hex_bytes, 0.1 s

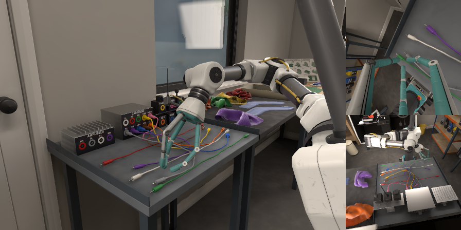R -17 303 591, -42 80 -43, 56 60 57, 22, tips 0 -17 199, 15 9 200, -15 8 200. Base. Camera 357, 0 26 97, 100 0 0

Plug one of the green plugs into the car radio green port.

8008008007F98057FAE16800800800800800800800800800800800800
